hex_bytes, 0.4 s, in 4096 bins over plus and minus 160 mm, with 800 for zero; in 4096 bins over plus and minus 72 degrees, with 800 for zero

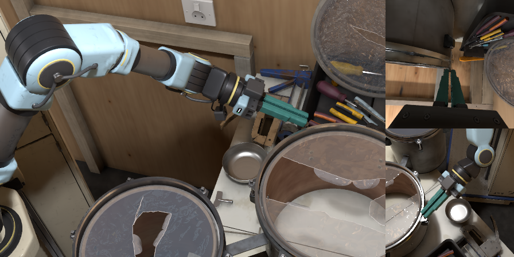R 83 1056 820, 88 40 -26, 28 0 96, 5. Camera 1294, -11 79 61, 99 13 0

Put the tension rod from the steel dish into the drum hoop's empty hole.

870807834800800800FFF
